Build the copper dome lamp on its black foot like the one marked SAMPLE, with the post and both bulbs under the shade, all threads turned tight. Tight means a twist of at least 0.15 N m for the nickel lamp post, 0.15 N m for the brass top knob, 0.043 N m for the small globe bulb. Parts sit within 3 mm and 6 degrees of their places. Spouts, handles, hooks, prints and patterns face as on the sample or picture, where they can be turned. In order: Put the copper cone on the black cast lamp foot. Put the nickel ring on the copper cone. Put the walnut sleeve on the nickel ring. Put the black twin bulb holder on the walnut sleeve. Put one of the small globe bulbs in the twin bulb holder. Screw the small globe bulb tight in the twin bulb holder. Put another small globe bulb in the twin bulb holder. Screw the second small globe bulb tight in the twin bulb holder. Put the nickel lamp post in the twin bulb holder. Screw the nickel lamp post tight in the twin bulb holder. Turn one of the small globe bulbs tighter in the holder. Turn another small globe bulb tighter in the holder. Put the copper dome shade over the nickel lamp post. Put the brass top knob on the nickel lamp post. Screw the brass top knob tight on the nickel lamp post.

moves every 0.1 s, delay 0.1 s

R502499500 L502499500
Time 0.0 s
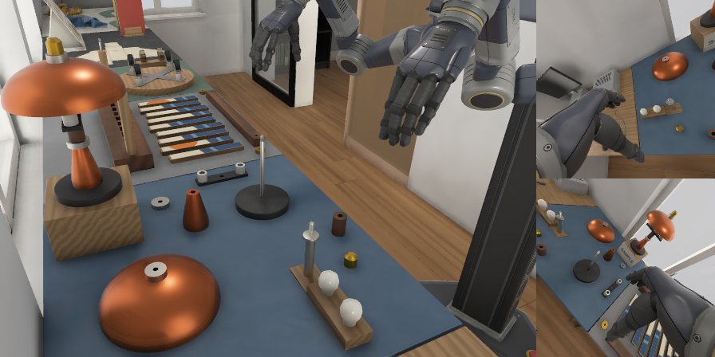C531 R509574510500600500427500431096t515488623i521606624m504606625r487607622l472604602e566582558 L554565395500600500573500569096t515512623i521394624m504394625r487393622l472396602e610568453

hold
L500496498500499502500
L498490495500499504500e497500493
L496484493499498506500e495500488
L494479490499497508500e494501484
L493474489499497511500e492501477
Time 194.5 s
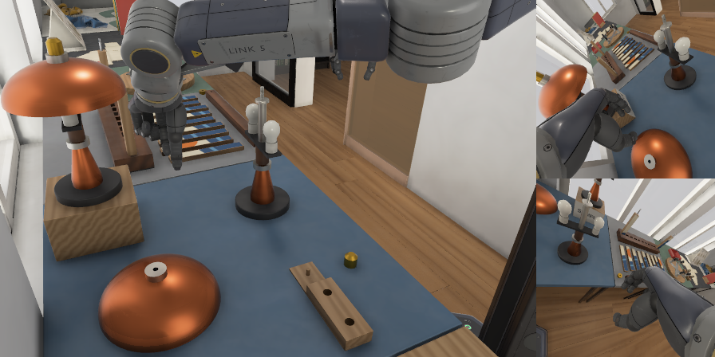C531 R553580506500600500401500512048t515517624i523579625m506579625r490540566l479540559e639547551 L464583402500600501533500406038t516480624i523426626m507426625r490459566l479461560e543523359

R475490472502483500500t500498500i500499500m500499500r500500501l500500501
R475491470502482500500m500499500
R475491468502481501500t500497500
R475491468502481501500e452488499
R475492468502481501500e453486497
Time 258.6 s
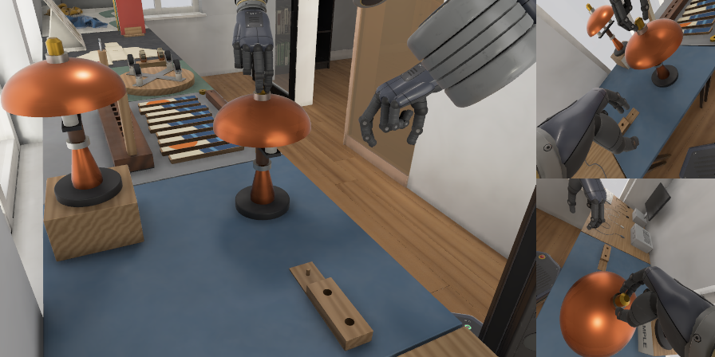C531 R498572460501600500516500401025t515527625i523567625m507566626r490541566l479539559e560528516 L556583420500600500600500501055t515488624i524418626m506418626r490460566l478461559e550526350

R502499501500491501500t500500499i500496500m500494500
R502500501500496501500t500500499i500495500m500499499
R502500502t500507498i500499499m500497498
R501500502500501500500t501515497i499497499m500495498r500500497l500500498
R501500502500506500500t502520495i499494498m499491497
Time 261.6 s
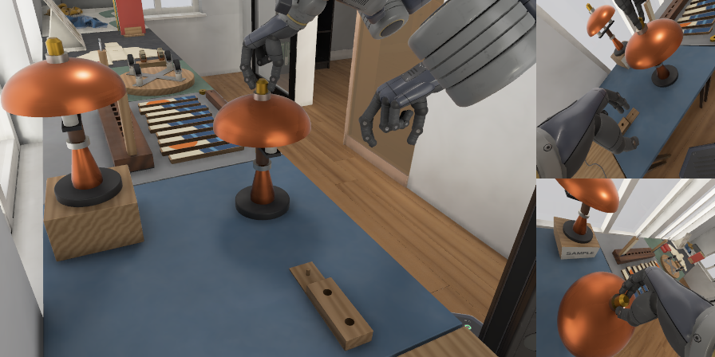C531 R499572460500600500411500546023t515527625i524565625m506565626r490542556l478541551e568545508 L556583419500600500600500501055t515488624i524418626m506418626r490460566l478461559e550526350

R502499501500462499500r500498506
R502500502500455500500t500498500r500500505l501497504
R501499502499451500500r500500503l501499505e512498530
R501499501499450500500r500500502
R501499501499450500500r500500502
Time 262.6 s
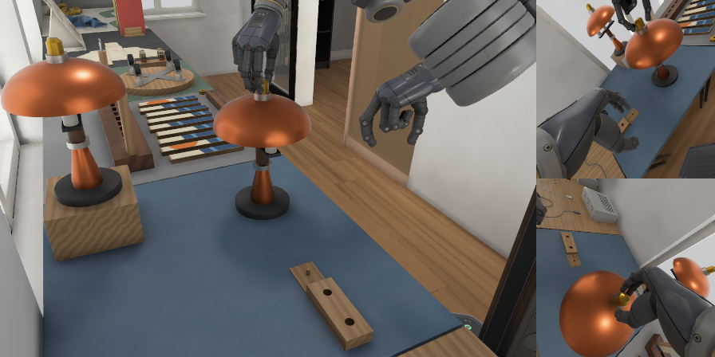C531 R499572461501600501453501412033t515523625i524570625m506570626r490541565l479539560e569538525 L556583420500600500600500501055t515488624i524418626m506418626r490460566l478461559e550526350

R501498499499456500500t500507499i500495500m500494499r500500501
R502498499500464501500t500506500m500495500
R502499500500477501500i500495500m500496500
R502500501500489500500t500499500i500495500m500496500
R502500501500496500500i500495500m500495500
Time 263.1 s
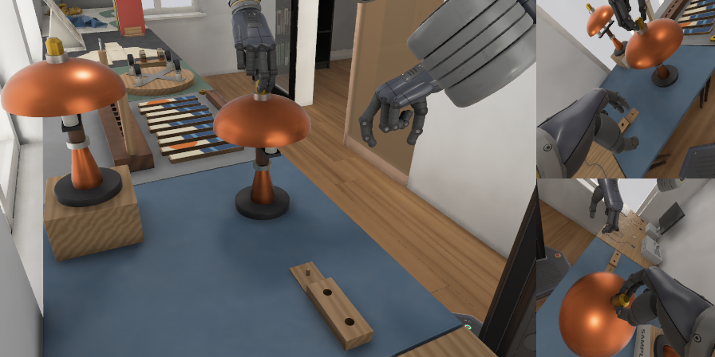C531 R498572460500600500532500405022t515528625i524565625m506564625r490540566l479539560e557525511 L556583419500600500600500501055t515488624i524418626m506418626r490460566l478461559e550526350

R502500502500498500500t501503500i500499500m500500499
R501500502500498500500t501509498i499499499m500499499r500500498l500500499
Rt501511498i499497499m500498499r500500497l501500497
R502500501501501500500i499495499m500496499r500500497
R502499501501505500500i499494498r500500497l501501497
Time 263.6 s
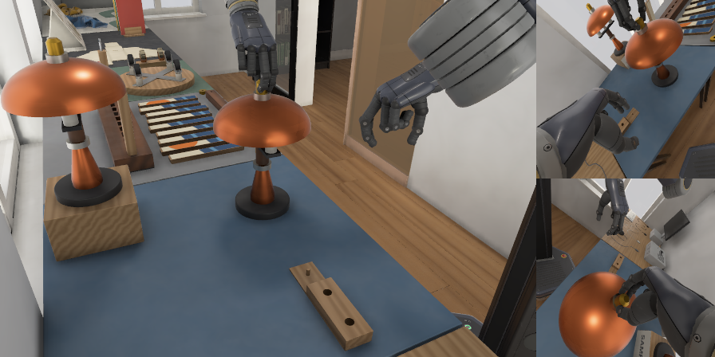C531 R498572460501600500537500407019t515530624i524564626m506563625r490540564l479539558e556524509 L556583419500600500600500501055t515488624i524418626m506418626r490460566l478461559e550526350

R502500501500516501500r500500497e508511519
R502500501500528501500r500500497l500500498
R502500502500539500500i499495499r500500497l500500498
R502500502500547500500
R502500501500551500500r500501497l500501498
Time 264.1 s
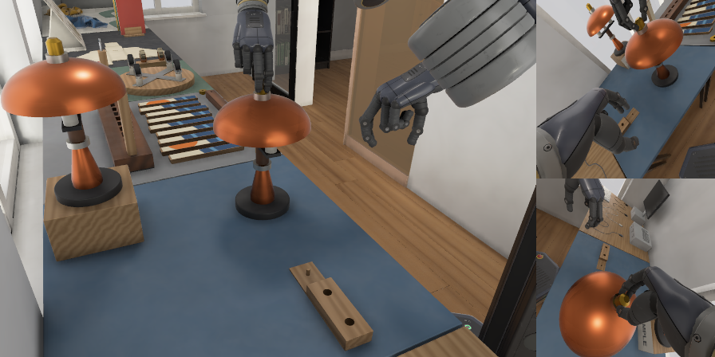C531 R498572460500600501499501400018t514530624i524564625m506563625r490540560l479540555e563532520 L556583419500600500600500501055t515488624i524418626m506418626r490460566l478461559e550526350

R502500501500551500500e522520517
R501500501500550500500
R501500500500549501500t502507498m500495498r499501499l500501498
R501500500500550501500
R501500500500552500500
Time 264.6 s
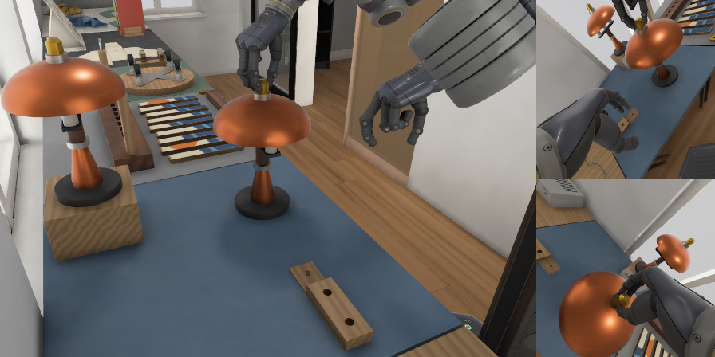C531 R499572460501600500424501435018t514531624i524564626m506563625r490541557l479541552e574543527 L556583420500600500600500501055t515488624i524418626m506418626r490460566l478461559e550526350

R501500500500552500500r500501499e489502474
R501500500500552500500
R501499500501547500500
R501499500501540500500i499496499m500497499
R501499501501525500500t501503499i500498499m500498499
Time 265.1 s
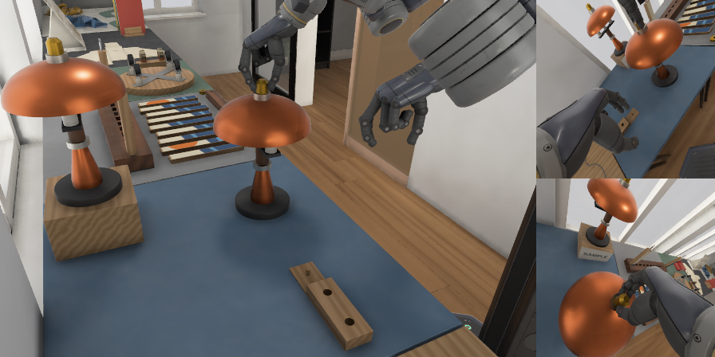C531 R499572460500600500405500531019t514530624i524563626m506563625r490543556l478542551e569545513 L556583420500600500600500501055t515488624i524418626m506418626r490460566l478461559e550526350

Rt501500500i500501500m500501500
R501499501500500500500t501498500i500502500m500502500
R501499501500496500500t501498500i500503500m500503500
R501500501500484500500t501497500i500504500m500504500e504500515
R501500501500470500500t500495500i500506500m500506500r500499502l500499501
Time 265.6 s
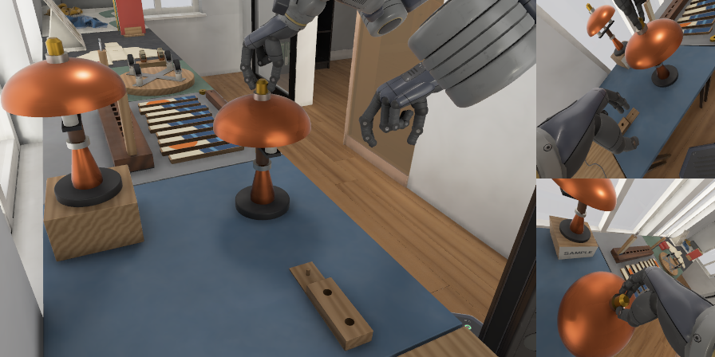C531 R499572460500600500413500549023t514527624i524565625m506565625r490543556l478542551e567544508 L556583420500600500600500501055t515488624i524418626m506418626r490460566l478461559e550526350

R502500501500462500500t500496500r500498506l500498505
R502499501499461500500r500500505l500499504
R502499501499471500500r500499503l501498503e508499520
R501499501500486500500r500500502l501499504
R501499500500495500500r500500502l501499504
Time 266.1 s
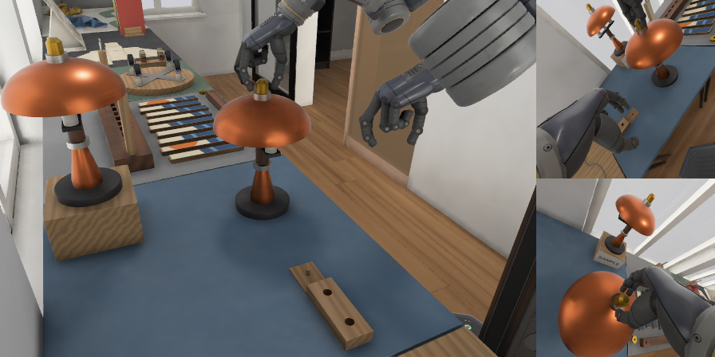C531 R499572460500600500400500491034t514523624i524571625m506571625r490541561l478540555e573545521 L556583420500600500600500501055t515488624i524418626m506418626r490460566l478461559e550526350

Rr500500503l500501503
Rl500500501
Rr500500502l500500501
Rr500500502
hold
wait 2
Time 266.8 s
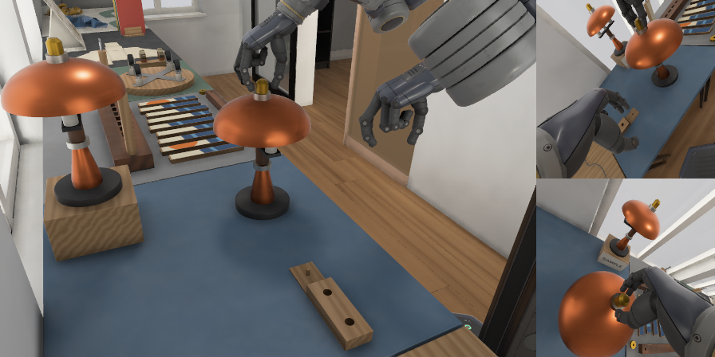C531 R499572460500600500401500487034t514523624i524571625m506571625r490541566l479539560e573545522 L556583420500600500600500501055t515488624i524418626m506418626r490460566l478461559e550526350

hold
R501499499
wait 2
R502499500t501502500i500498500m500499500
R502499500500499501500t501505500i500495500m500495500
Rt500505500i500495500
R501499500t500504500i500495500m500495500
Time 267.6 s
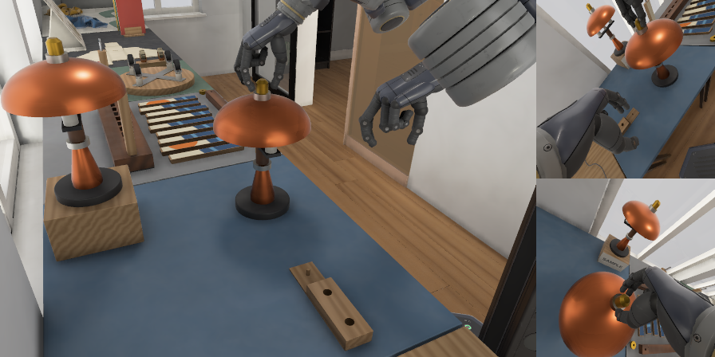C531 R499572460500600500401500486030t515525624i524569625m506569625r490541566l479539560e573545522 L556583420500600500600500501055t515488624i524418626m506418626r490460566l478461559e550526350

Rt500504500i500495500m500495500
Rt500504500i500495500m500495500
R501499500500501500500t500499500i500495500m499500500
Rt500501500i500499500m500499500
R502500501500502500500t501514496i499494498m500493497r500500498l500500499
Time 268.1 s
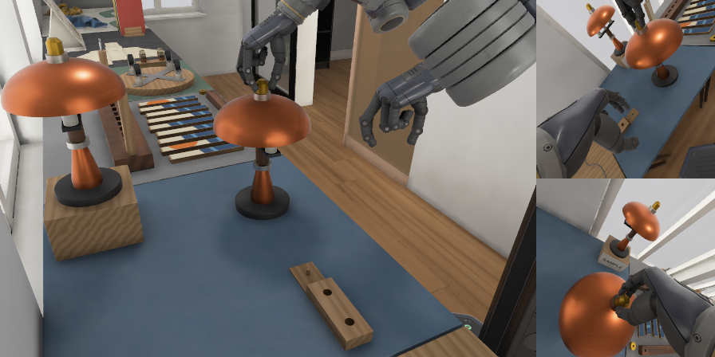C531 R499571460500600500401500486021t515528625i524562626m506564626r490541566l479539560e573545522 L556583420500600500600500501055t515488624i524418626m506418626r490460566l478461559e550526350

R502500501500503500500t502526491i498490496m500488495r500500497l501500497
R502500500500505500500t502524492i498489496r500500497
R501500500500507500500i498489496m499488495r500500497l501501497
R501500500500509500500r500500497
R501500500500510500500r500500497l500500498
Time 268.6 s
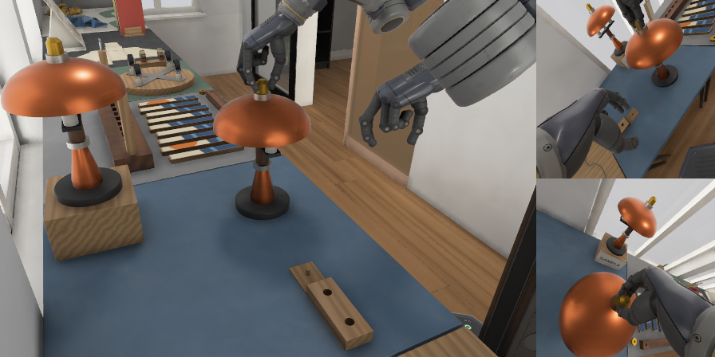C531 R499572460500600500400500494017t514531624i524561625m507563625r490541563l479539557e572545520 L556583420500600500600500501055t515488624i524418626m506418626r490460566l478461559e550526350

R501501501500511500500r500500497l500500498
R502500501500512500500t505523492l500500498
R502500500500512500500t505525491i498489497m499487495r500501497l500501498
R501500500500512500500t505528489i498487495m499485493l500501498
R502500500500512500500t506531487i497486494m499484492
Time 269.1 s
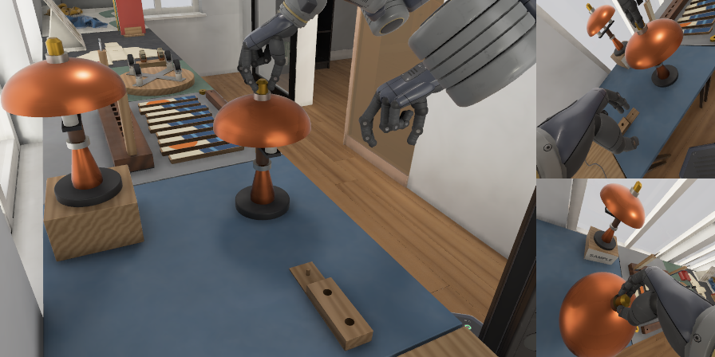C531 R499572459499600500401499515016t514531624i524560625m506563625r490541559l479540553e570545516 L556583419500600500600500501055t515488624i524418626m506418626r490460566l478461559e550526350

R502500500500512500500m500483493r499501498l500501499
R501500500500511500500l500501499
R501500500500510500500r500501499e494496493
R502500501500507500500
hold
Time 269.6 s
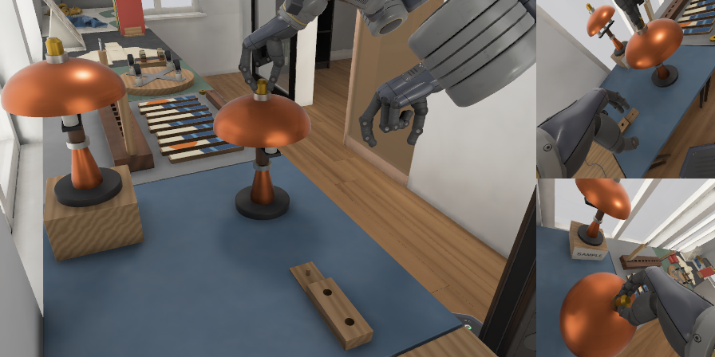C531 R498572459499600500406499535016t512531624i523560625m507564625r490542556l478542551e568544511 L556583420500600500600500501055t515488624i524418626m506418626r490460566l478461559e550526350

Rt509531487i498486495m498482492
hold
Rt507524491i498490496m499486494
Rt502508498i499496499m500495499
R502499501499499499500t499499500i500501500m501501500
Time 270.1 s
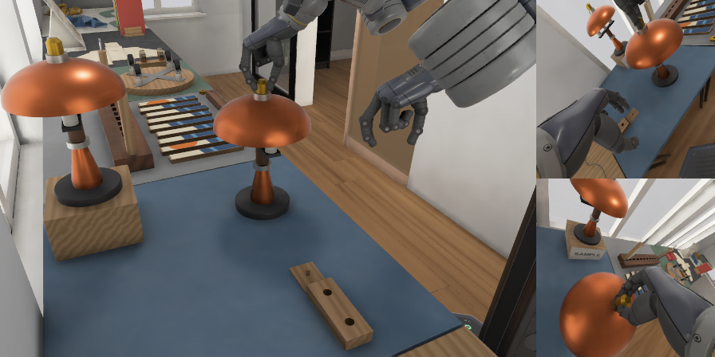C531 R499572459499600500407499537016t513531624i524560625m507564625r490542556l478542551e568544511 L556583419500600500600500501055t515488624i524418626m506418626r490460566l478461559e550526350

R502499501499498499500t499498500i500502500m500502500
R502499501500495500500t500497500i499503500m500503500
R502498502500485500500t500496500i499503500m500503500
R502498502500475500500t501493500i500508500m500506500r500500503l500498504
R501499502500470500500t502495500m499504499r500499504l500499503
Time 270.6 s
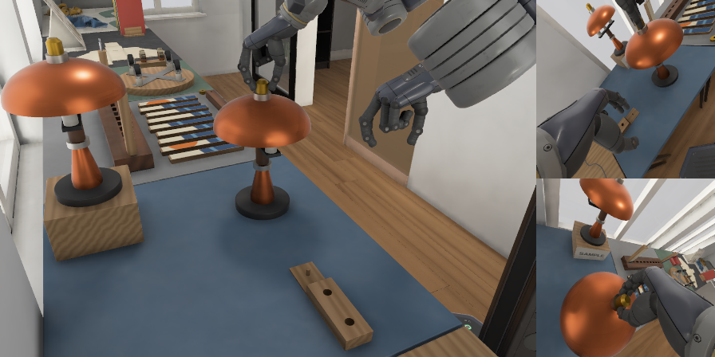C531 R499572459500600500403500526024t512527624i523565625m507568626r490542556l478542551e569544514 L556583419500600500600500501055t515488624i524418626m506418626r490460566l478461559e550526350

R501500501500471501500t502497500m499502499r500500505l501498506e508499520
R501499501499481501500t502499500i500501500r500499504
R501499501499492500500t501500500r499500503l501499504
R501499500500498500500
Rr500500502
